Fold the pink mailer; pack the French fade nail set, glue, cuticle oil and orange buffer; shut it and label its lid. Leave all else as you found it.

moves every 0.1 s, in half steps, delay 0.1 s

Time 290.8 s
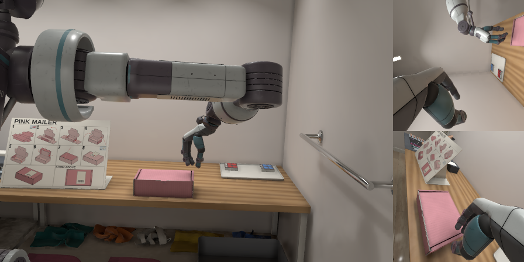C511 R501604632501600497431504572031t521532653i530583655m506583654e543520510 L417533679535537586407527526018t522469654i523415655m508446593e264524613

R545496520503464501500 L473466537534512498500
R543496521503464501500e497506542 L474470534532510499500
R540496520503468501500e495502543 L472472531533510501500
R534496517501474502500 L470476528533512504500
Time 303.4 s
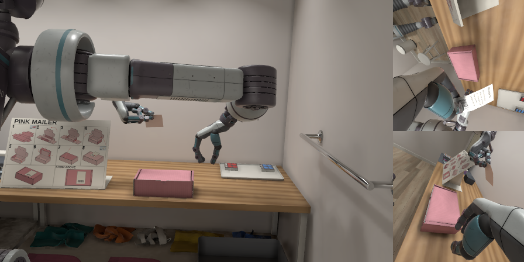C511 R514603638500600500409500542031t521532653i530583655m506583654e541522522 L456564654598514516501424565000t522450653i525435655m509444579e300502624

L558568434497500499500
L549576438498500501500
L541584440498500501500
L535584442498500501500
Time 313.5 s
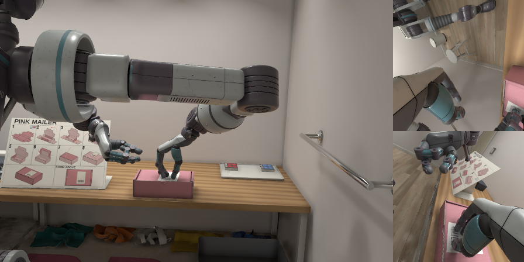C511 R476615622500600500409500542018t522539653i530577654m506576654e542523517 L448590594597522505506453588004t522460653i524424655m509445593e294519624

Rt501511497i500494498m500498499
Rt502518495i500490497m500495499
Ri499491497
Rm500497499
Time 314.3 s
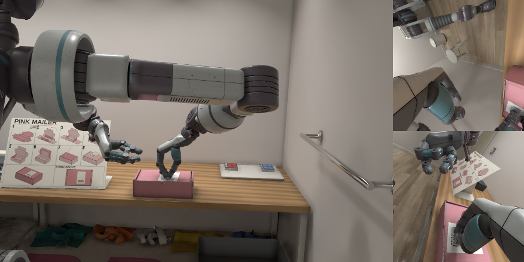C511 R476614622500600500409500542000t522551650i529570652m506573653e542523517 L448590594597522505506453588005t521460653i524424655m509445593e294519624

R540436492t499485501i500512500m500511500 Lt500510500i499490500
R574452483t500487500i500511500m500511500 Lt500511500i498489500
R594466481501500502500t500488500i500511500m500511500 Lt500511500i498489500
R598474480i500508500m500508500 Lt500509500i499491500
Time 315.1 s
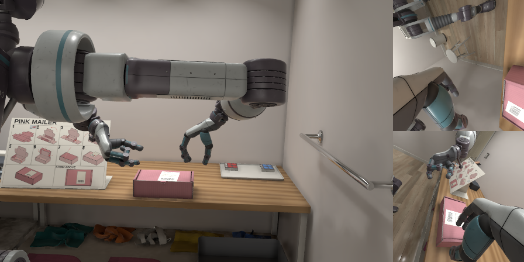C511 R505597617499600501409499542055t521521653i530596654m506596654e543517501 L448590595597522505506453588034t521480653i522404655m509445593e294519624

R583480483
R565484488e501504490
R536492494
hold
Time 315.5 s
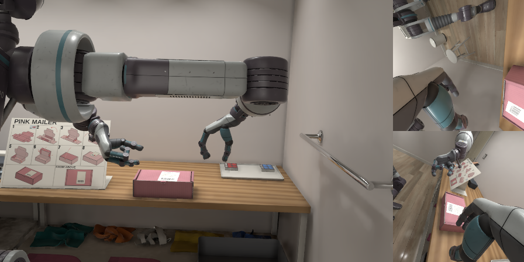C511 R522592613499600501409499542055t521521653i530596654m506596654e543516497 L448590594597522505506453588035t521480653i522404655m509445593e294519624

hold
hold
hold
hold
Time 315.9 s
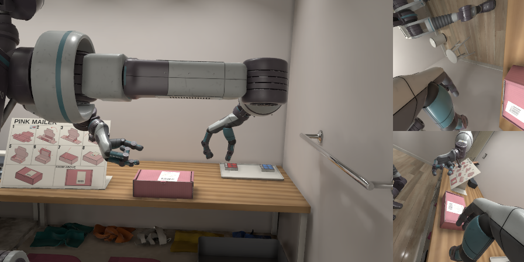C511 R524592613500600500409499542055t521521653i530596654m506596654e543517497 L448590595597522505506453588035t521480653i522404655m509445593e294519624

hold
L499500498
hold
hold
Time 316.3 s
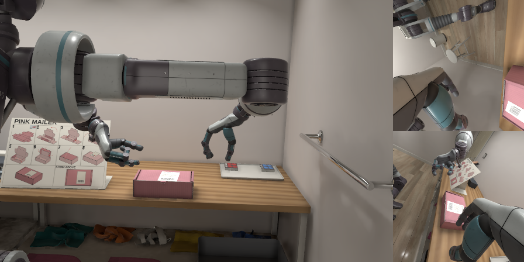C511 R524592613500600500409500542055t521521653i530596654m506596654e543517497 L448590594597522505506453588035t521480653i522404655m509445593e294519624

hold
hold
hold
hold
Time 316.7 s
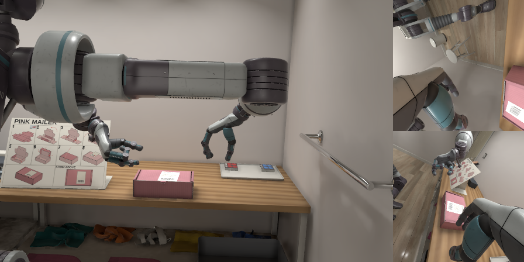C511 R524592613500600500409500542055t521521653i530596654m506596654e543517497 L448590594597522505506453588035t521480653i522404655m509445593e294519624

done
